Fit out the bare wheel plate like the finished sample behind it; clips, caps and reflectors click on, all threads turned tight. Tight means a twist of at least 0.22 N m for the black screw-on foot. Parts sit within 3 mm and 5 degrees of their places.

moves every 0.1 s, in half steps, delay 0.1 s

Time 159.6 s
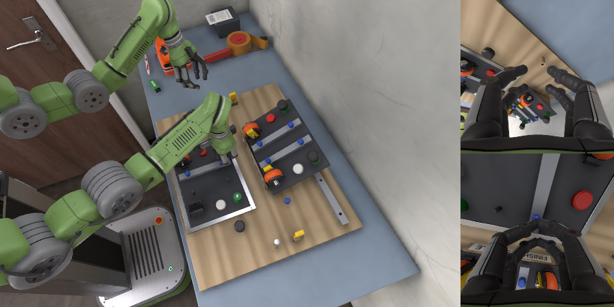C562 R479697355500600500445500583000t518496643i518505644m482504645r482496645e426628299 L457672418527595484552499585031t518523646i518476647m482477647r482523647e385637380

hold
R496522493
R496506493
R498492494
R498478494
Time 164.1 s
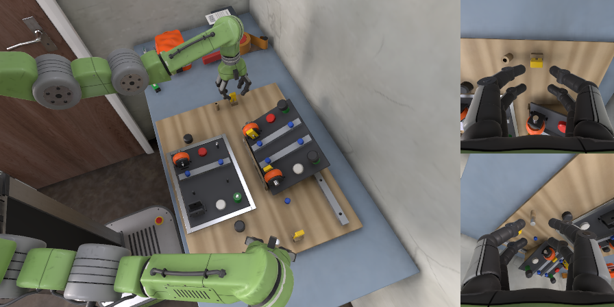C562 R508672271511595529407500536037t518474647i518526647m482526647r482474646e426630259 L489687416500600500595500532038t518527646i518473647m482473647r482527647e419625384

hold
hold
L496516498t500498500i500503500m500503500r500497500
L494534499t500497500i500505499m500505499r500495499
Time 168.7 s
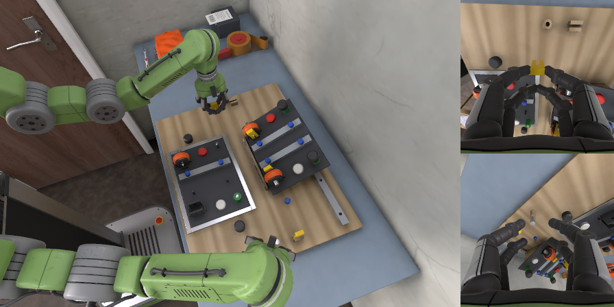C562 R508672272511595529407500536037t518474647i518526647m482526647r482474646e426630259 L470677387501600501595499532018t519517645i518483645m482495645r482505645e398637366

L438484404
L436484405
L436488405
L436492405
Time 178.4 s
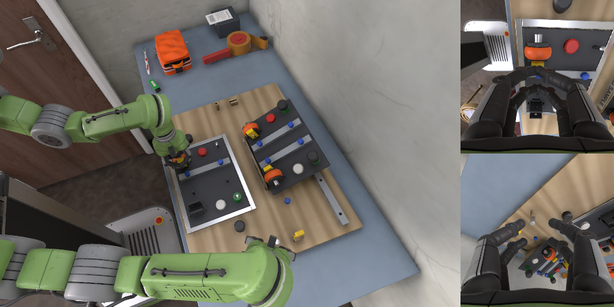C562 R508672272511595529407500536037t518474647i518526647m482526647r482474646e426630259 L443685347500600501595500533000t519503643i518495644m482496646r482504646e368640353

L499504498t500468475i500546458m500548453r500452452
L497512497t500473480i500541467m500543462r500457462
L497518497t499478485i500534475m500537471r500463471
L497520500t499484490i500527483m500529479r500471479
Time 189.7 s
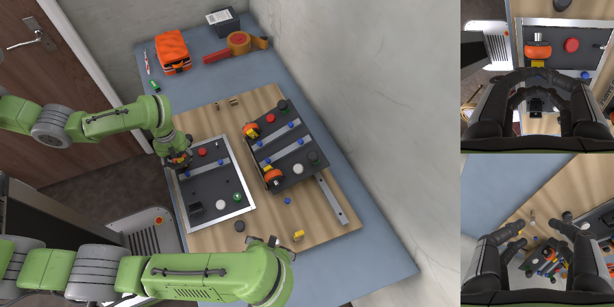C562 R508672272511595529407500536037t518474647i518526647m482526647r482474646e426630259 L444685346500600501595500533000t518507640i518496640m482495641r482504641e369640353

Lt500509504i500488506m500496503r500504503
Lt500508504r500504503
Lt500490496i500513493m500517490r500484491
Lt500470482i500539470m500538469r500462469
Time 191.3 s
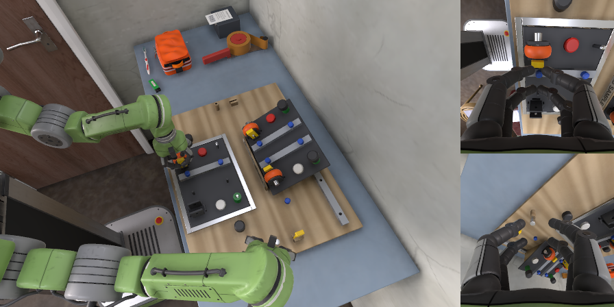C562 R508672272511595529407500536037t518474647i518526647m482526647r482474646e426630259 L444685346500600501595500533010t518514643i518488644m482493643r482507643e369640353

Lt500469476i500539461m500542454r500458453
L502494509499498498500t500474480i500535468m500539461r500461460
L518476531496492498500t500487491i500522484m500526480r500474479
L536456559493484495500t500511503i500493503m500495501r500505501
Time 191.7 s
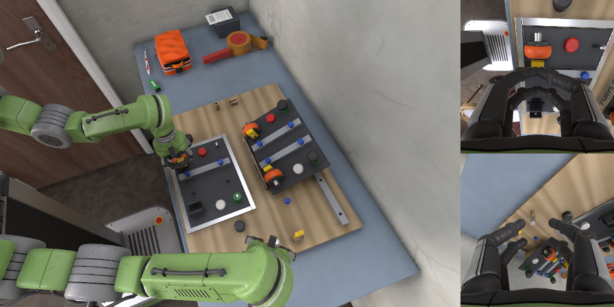C562 R508672272511595529407500536037t518474647i518526647m482526647r482474646e426630259 L444685347501600500594499534000t518505639i518496639m482496639r482504640e370639353

L545452579492480494500t500527507i500472509m500473507r500527507
L545456585492478494500t500526506i500470509m500471507r500529507
L543458589494478492500t500516503i500478505m500479505r500521505
L537458591494478492500t500503501i500493501m500493501r500507501
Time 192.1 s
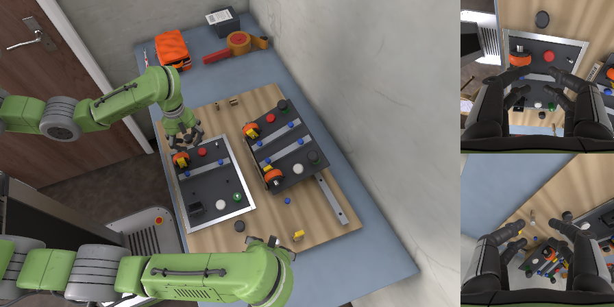C562 R508672272511595529407500536037t518474647i518526647m482526647r482474646e426630259 L453677360504600495589499545036t518528645i518476647m482476645r482524646e376636356

L530460592494478492500t500498500i500500499m500500501r500499500
L526458593492476491500t500497501i500502500m500502500
L521456594492474491500i500502500r500498500
L515456597491474492500t500498501i500502500m500502500r500498500
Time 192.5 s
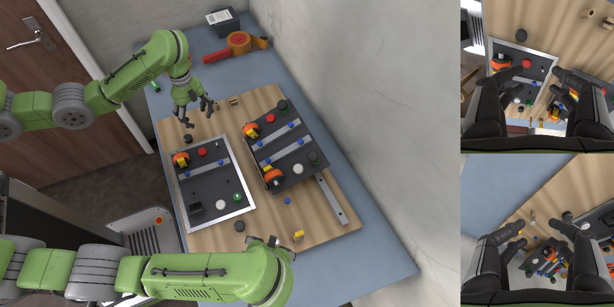C562 R508672272511595529407500536037t518474647i518526647m482526647r482474646e426630259 L460669379510599491581497559045t518530646i518470647m482470647r482530647e384631363

L507456596492476494500t500498500i500502499m500502500r500498500
L500454597492474491500m500502500
L490454594492472491500i500502500
L480454592491472492500t500499500i500501500m500501500r500499500
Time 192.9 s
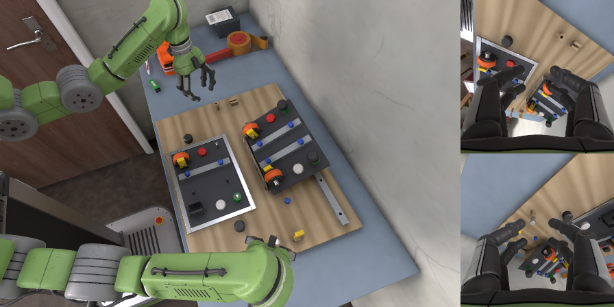C562 R508672272511595529407500536037t518474647i518526647m482526647r482474646e426630259 L463660399517598486569498572040t518528646i518472647m482472647r482528647e388625372

L467454588491474492500m500501500r500499500
L462458576494476492500t500499500m500501500r500499500
L473474546496486495500t500499500i500501500m500501500r500499500
L488490517499494498500m500501500r500499500
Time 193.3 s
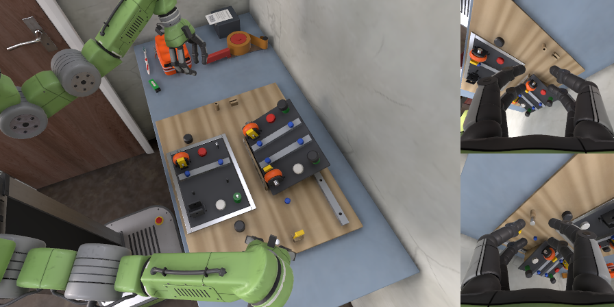C562 R508672272511595529407500536037t518474647i518526647m482526647r482474646e426630259 L458651416525595484554500584038t518527646i518473647m482473647r482527647e387619380

hold
hold
hold
hold
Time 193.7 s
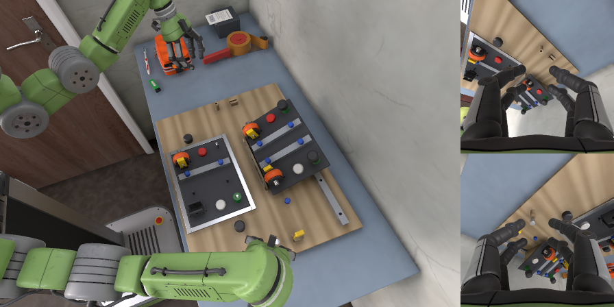C562 R508672272511595529407500536037t518474647i518526647m482526647r482474646e426630259 L457650419526595484552500585037t518526646i518474647m482474647r482526647e386618381

L497498497
hold
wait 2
R497498497 L499498498
L500498497 B500500501
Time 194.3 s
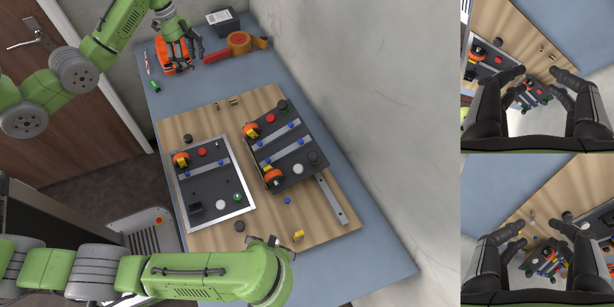C562 R508672272511595529407500536037t518474647i518526647m482526647r482474646e426630259 L457650418526595484552500585037t518526646i518474647m482474647r482526647e386618381

R498498494 L502498496500502500500 B500500503
R496500493500502500500 L503500495 B500499504
R494500490 L506500492500502500500 B500499505
R494498487500504500500 L508498491500502500500 B500499506
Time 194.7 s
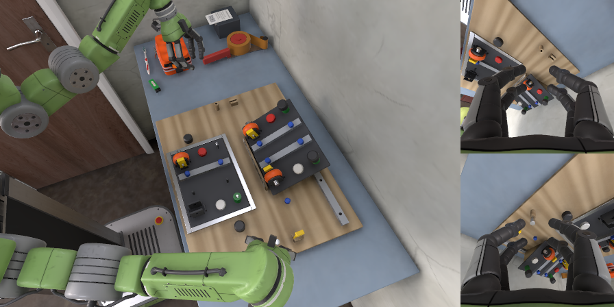C562 R508672272511595529407500536037t518474647i518526647m482526647r482474646e426631259 L457650418526595484552500585037t518526646i518474647m482474647r482526647e386618381

R494498484 L509496489500504500500 B501499508
R493498482500504500500 L511498488 B501498509
R492500481500504500500 L515500487500504500500 B500498511
R492500478500504500500 L517500486500504500500e513506500 B500498512
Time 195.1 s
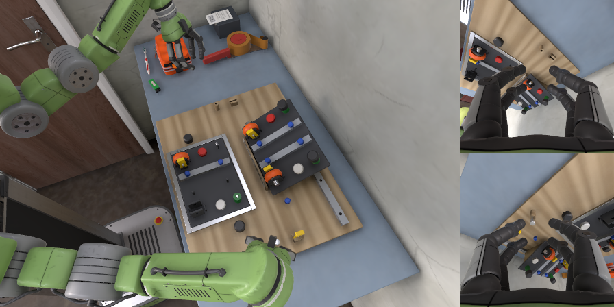C562 R508672272511595529407500536037t518474647i518526647m482526647r482474646e426631259 L457649418526595484552500585037t518526646i518474647m482474647r482526647e386618381

R491498474500504500500 L516498484500506497500e513506500 B500498513
R490496472500506500500 L517498483500506497500e514504501 B500498513
R490498472500506500500 L521498482500506500500e514498498 B500498515
R488500471500506500500 L523498481500506500500e517498499 B500498516
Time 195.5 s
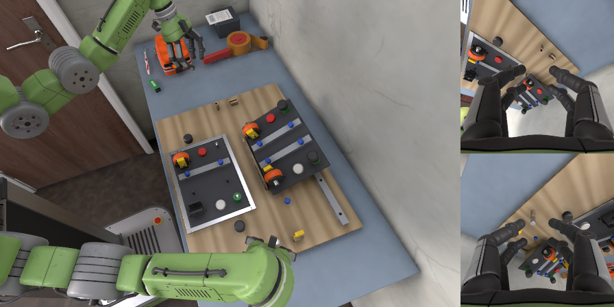C562 R508672271511595529407500536037t518474647i518526647m482526647r482474646e426631259 L457650418527595484552500585037t518526646i518474647m482474647r482526647e386618381

R490498469500508500500 L525498479500508500500e518498500 B500497517
R489500465500508500500 L525500479500508500500 B500497518
R488500463500508500500 L525498477500508500500 B501497519
R486500462500508500500 L526498475500506500500 B501497520
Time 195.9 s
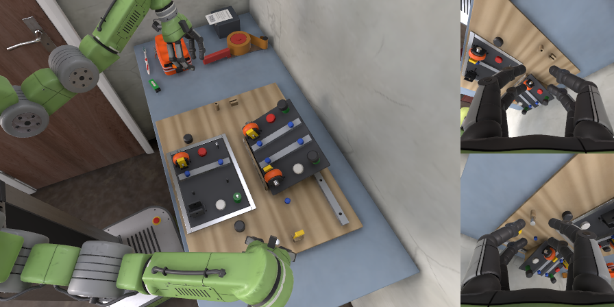C562 R508672271511595529407500536037t518474647i518526647m482526647r482474646e426632260 L457650418526595484553500585037t518526646i518474647m482474647r482526647e386618382

R485498463500508500500 L529500476500508500500 B500497521
R485498460500508500500 L531500474500508500500 B500497522
R485498458500508500500 L531498472500510497500 B500497522
R484498456499510498500 L531498472500510497500 B500496523
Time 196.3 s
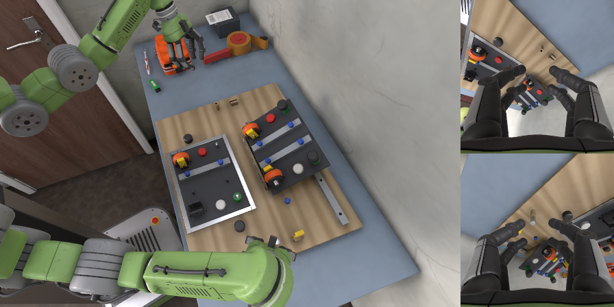C562 R508672272511595529407500536037t518474647i518526647m482526647r482474646e427632261 L457650418526595484552500585037t518526646i518474647m482474647r482526647e386617382

R484498456497510500500 L534498472500510500500 B500496524
R483500454498510501500 L534498472500508500500 B501496524
R484500453501510502500 L535498471500510500500 B501496524
R484500453500510500500 L535500471500510500500 B500496525
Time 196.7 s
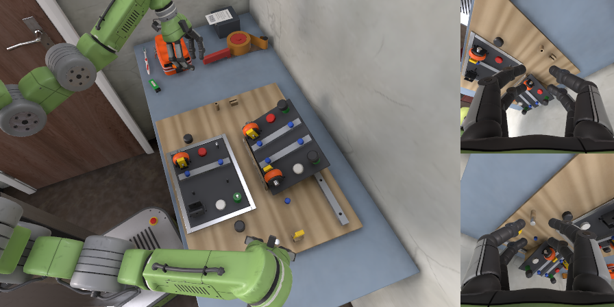C562 R508672271511595529407500537037t518474647i518526647m482526647r482474646e427633263 L457650418526595484552500585037t518526646i518474647m482474647r482526647e385616382

R484498453500510500500 L537498469499510498500 B500496526
R482498450500510500500 L536498468500510497500 B500496526
R482498450500510500500 L536498468502510499500 B501496526
R482500450500510500500 L537498469500510500500 B500496527
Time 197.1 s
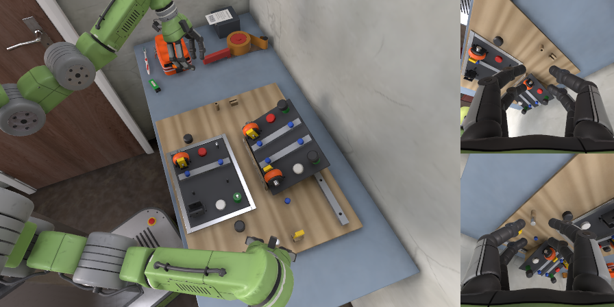C562 R508672271511595529407500536037t518474647i518526647m482526647r482474646e427633264 L458650418526595483552500585037t518526646i518474647m482474647r482526647e385615382

R483498452500510500500 L537498469500510500500 B500496527
R483498452498510501500 L538498468499512498500 B500496527
R482498450497512500500 L536498468502512499500 B501496526
R482500450500512500500 L536500468500510500500 B501496526
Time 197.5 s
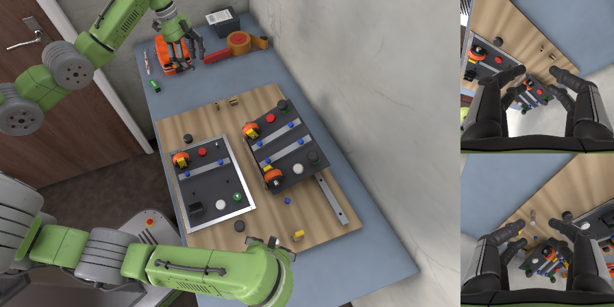C562 R508672271511595529407500536037t518474647i518526647m482526647r482474646e428633267 L457650418526595483553500585037t518526646i518474647m482474647r482526647e385614381

R483498452500510500500 L537498469500510500500 B500496526
R483498452500510500500 L537498469499510498500 B500496527
R483498452500510500500 L536498468500510497500 B500496526
R482498453500510500500 L534498469502510499500 B501496526
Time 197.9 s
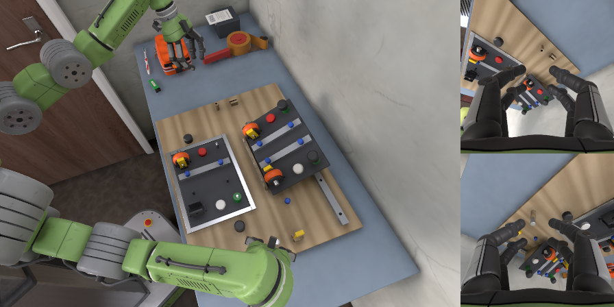C562 R508672271511595529407500536037t518474647i518526647m482526647r482474646e428633269 L457650418526595483552500585037t518526646i518474647m482474647r482526647e384612381

R483498454498510501500 L535498471500510500500 B501496525
R483498454498510501500 L534498472500510500500 B500496525
R483500454500510500500 L534498472500510500500 B500496524
R483500454499510498500 L533498470500510500500 B500496524
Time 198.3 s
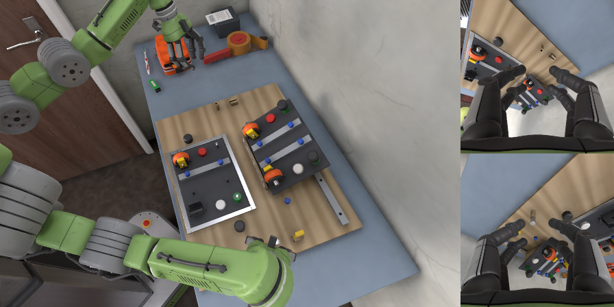C562 R508672272511595529407499536037t518474647i518526647m482526647r482474646e429633271 L458650418526595484552500585037t518526646i518474647m482474647r482526647e384611380

R484498456499510498500 L531496472500508497500 B501496523
R487498459500508500500 L531498474500508497500 B500497523
R486498462500508500500 L529500476500508500500 B500497522
R486498462500508500500 L529498476500508500500 B500497521
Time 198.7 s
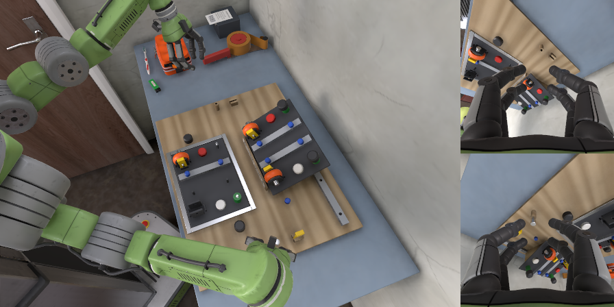C562 R508672271511595529407500536037t518474647i518526647m482526647r482474646e429633274 L458650418526595484552500585037t518526646i518474647m482474647r482526647e384609380

R484498462500508500500 L526498475500508500500 B501497520
R486498462498508501500 L525498477500508500500 B500497519
R487498466498508501500 L523498478502508499500 B500497518
R489498468500506500500 L522500479500506497500 B500497517
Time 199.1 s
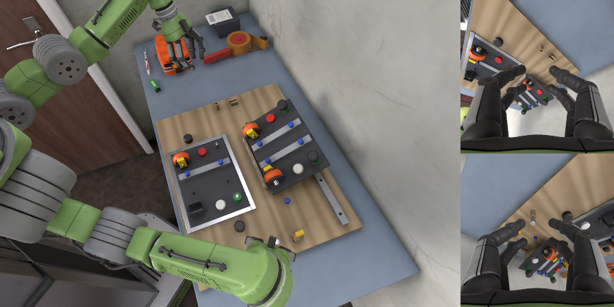C562 R508672272511595529407500536037t518474647i518526647m482526647r482474646e430633276 L457649418526595484552500585037t518526646i518474647m482474647r482526647e384607379

R487498469500506500500 L522496479500506497500 B501498516
R488498473500506500500 L519498482500506500500 B500498515
R489498475500506500500 L517500483500506500500 B500498514
R491498476500504500500 L516498484500504500500 B500498513
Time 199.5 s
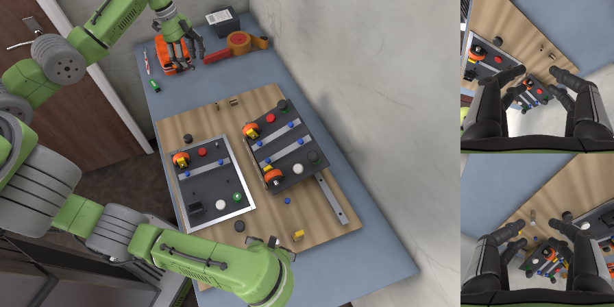C562 R508672272511595529407499536037t518474647i518526647m482526647r482474646e431632278 L457650418526595484552500585037t518526646i518474647m482474647r482526647e384606378

R491498476500504500500 L516498484500504500500 B500498512
R492500481499504498500 L513498487500504500500 B500498511
R493500482499504498500 L509498489500504500500 B500498509
R493498485500504500500 L508498491 B500499508
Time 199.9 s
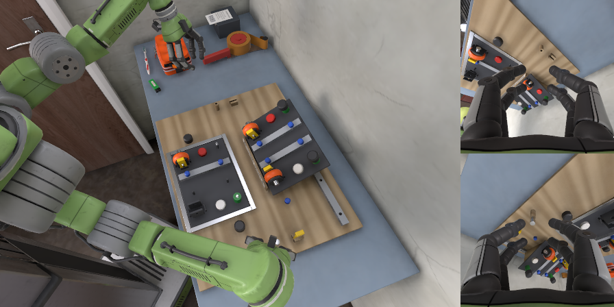C562 R508672272511595529407500536037t518474647i518526647m482526647r482474646e431632279 L457650418526595484552500585037t518526646i518474647m482474647r482526647e384605378

R493498488 L506498492500502500500 B500499506
R494498490500502500500 L504498492 B500499505
R495498491 L502498493500502497500 B500499504
hold
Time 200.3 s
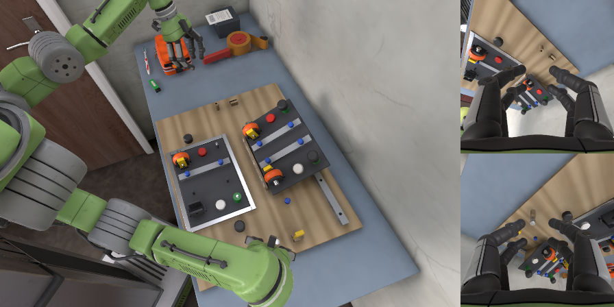C562 R508672272511595529407500536037t518474647i518526647m482526647r482474646e431632280 L457649418526595484552500586037t518526646i518474647m482474647r482526647e384605378

R496498495 L500498497500502500500 B500500502
L499498498
hold
hold
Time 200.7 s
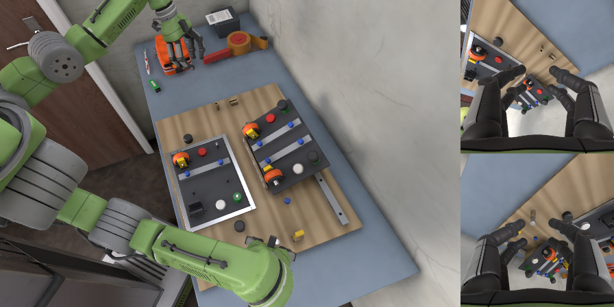C562 R508672272511595529407500536037t518474647i518526647m482526647r482474646e431632280 L457650418526595484552500585037t518526646i518474647m482474647r482526647e384605378

hold
R497500500 L496500498
R497508500e500510500 L496508498e501510502
R497524500e500526500 L497524500e501524502
R497540500e500542500 L497542500e501540502
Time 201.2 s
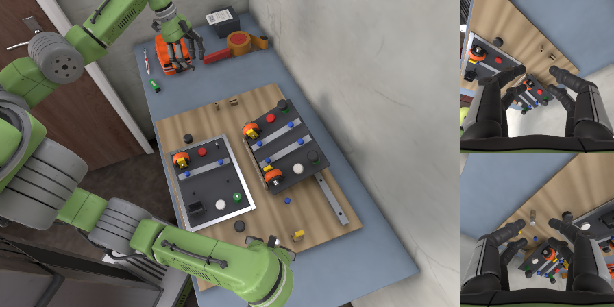C562 R508673272511595529407500536037t518474647i518526647m482526647r482474646e431633280 L457650418526595484552500585037t518526646i518474647m482474647r482526647e384605378

R499552498e500550500 L499552498e501550502
R499556498e500554500 L497556497e500554500
R497552500e500552500 L496550498e500550500
R497546500e500550500 L496546498e501548502
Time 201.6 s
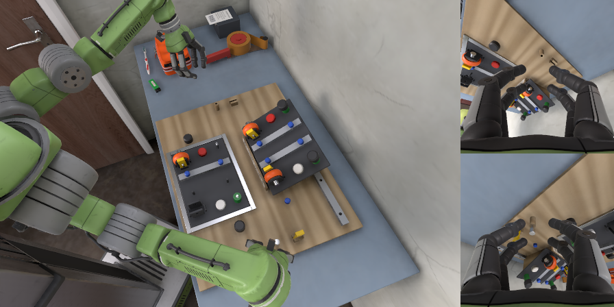C562 R508683272511595529407500536037t518474647i518526647m482526647r482474646e431642280 L457661418526595484552500585037t518526646i518474647m482474647r482526647e384615378

R496544498e500548500 L497544500e501546502
R496540498e502544499 L497542500e501544502
R497530500e503538500 L497530500e501536502
R499514498e503522500 L496514498e501520502
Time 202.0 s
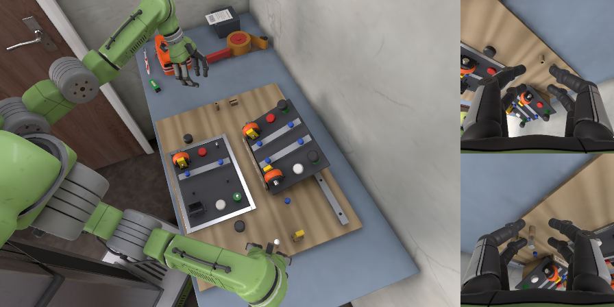C562 R508694272511595529407500536037t518474647i518526647m482526647r482474646e431654280 L457671418526595484552500585037t518526646i518474647m482474647r482526647e384627378

hold
R499498498
hold
hold
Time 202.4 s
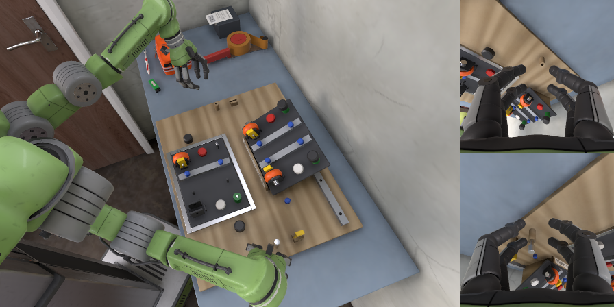C562 R508695272511595529407500536037t518474647i518526647m482526647r482474646e431655280 L457672418526595484552500585037t518526646i518474647m482474647r482526647e384627378

R528472515e530496493
R560446531500498500500e562488490
R586442543494488499500e589480494
R594460547489476499500e601478499 Le501498502
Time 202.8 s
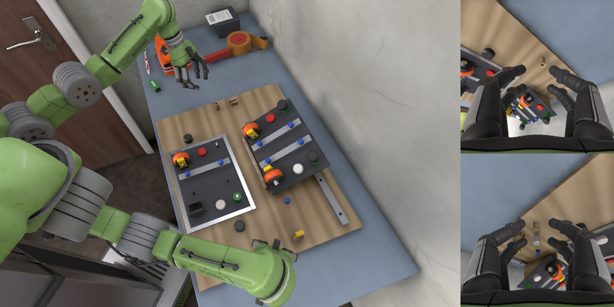C562 R516688276510595529406500535037t518474647i518526647m482526647r482474646e442653279 L457672418526595484552500585037t518526646i518474647m482474647r482526647e384628378

R599476550484466500500e604470509
R600484552483460498500e605462519
R600496552480458498500e601464528 L497498500
R599506553479456497500
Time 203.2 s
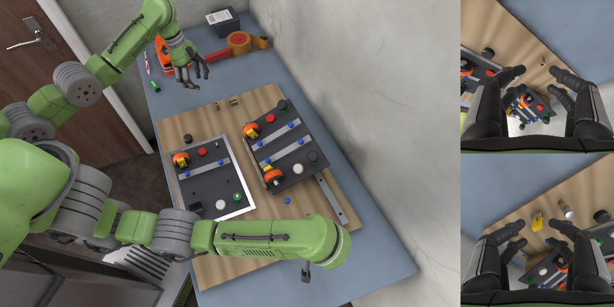C562 R536684286503598520401501511037t518474647i518526647m482526647r482474646e464645281 L457672418526595484552500585037t518526646i518474647m482474647r482526647e384627378

R599518553479454497500
R598526551479454497500
R589540548481460495500
R579546541485466494500
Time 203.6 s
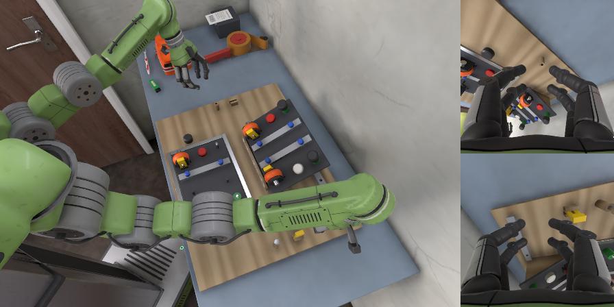C562 R557689296498600506402500479037t518474647i518526647m482526647r482474646e484641289 L457672418526595484552500585037t518526646i518474647m482474647r482526647e384628378

R557546528491480495500
R533538514496492495500
R511524504
R502510499
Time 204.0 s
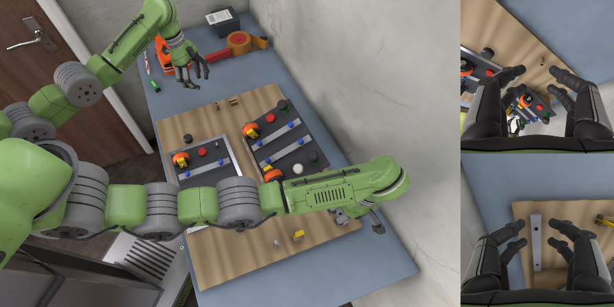C562 R567696301499600500405499467037t518474647i518526647m482526647r482474646e491639293 L457672418526595484552500585037t518526646i518474647m482474647r482526647e384628378

hold
hold
hold
hold
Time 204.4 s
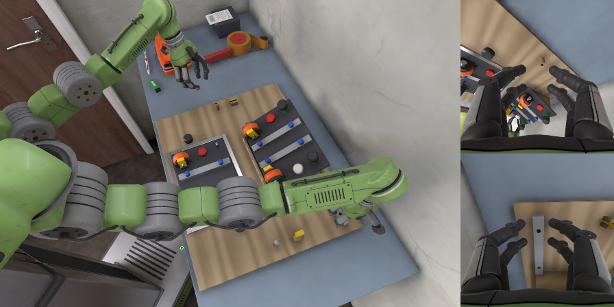C562 R568698301500600500406500467037t518474647i518526647m482526647r482474646e491640293 L457672418526595484552500585037t518526646i518474647m482474647r482526647e384628378

hold
R494496499
hold
hold
hold
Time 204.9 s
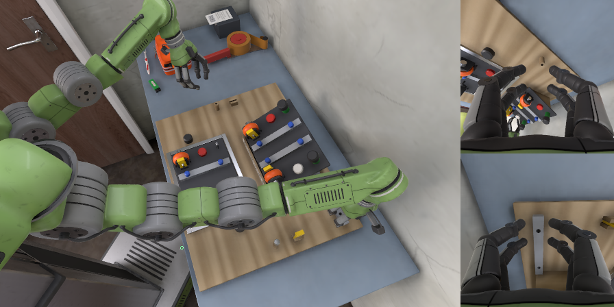C562 R568698301500600500406500467037t518474647i518526647m482526647r482474646e491640293 L457672418526595484552500585037t518526646i518474647m482474647r482526647e384628378

R493518498t500504500i500497500m500497500r500502500
R490534501500502500500t500504499i500495499m500495499r500504499
R490540501t500515495i500479493m500480493r500520494
R496528501t500501500i500498500m500498500r500503500
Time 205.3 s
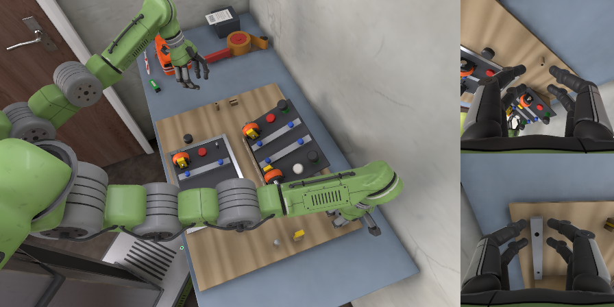C562 R567703301500600500405500468022t518480645i518519645m482519645r482480645e490643293 L457672418526595484552500585037t518526646i518474647m482474647r482526647e384628378

R496516498500500500500t500509498i500488497m500489497r500511497
Rt500500501i500498501m500498501r500501501
Rt500503499i500494499m500495499r500506499
Rt500504498i500493498m500494498r500507498
Rt500505498i500492497m500493498r500509497
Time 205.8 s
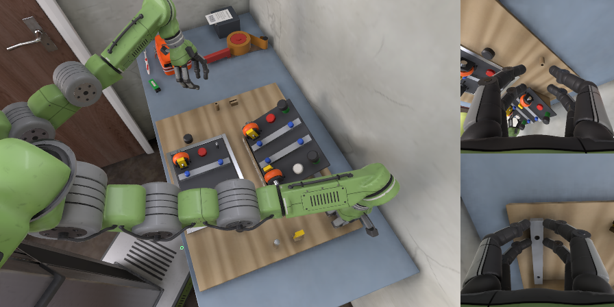C562 R567705301500600500405500468018t518483645i518516645m482516645r482483645e490643293 L457672418526595484552500585037t518526646i518474647m482474647r482526647e384628378

Rt500505498i500490497m500491497r500510497
Rt500506498i500489496m500490497r500511497
R496502498t500507498i500488496m500489496r500512496
R496496498t500508497i500487495m500488495r500514495
R496486498t500509497i500486494m500486495r500515494
R497468500i500485494m500485495r500516494
R497456500t500510496i500483493m500484494r500517493
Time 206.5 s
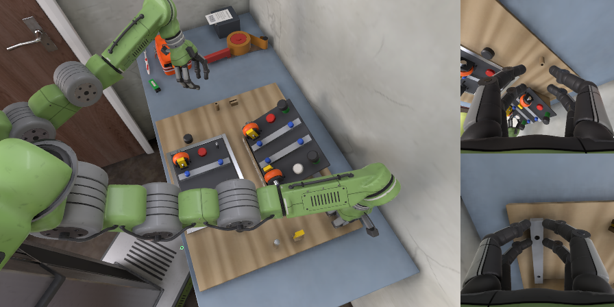C562 R567704301500600500405500468017t518483645i518516645m482516645r482483645e490643293 L457672418526595484552500585037t518526646i518474647m482474647r482526647e384628378

R494466499t500511496i500482493m500483493r500518493
R494484499t500512495i500481492m500482492r500520492
Rt500513495i500480492m500481492r500521491
Rt500514494i500479490m500479490r500522490
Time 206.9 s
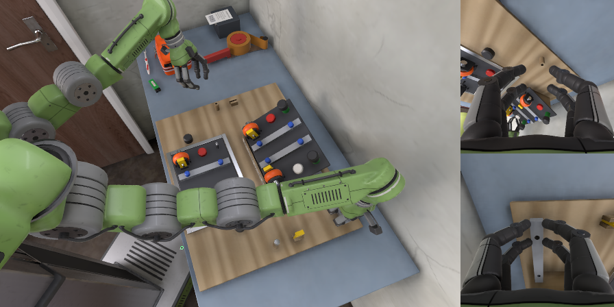C562 R567699301500600500405500468016t518483645i518515645m482516645r482483645e490641293 L457672418526595484552500585037t518526646i518474647m482474647r482526647e384628378

R497500500
R497506500t500516493i500477489m500477489r500524488
R496514498i500476489m500476489r500525488
R496518498t500517493i500475488m500475488r500526487
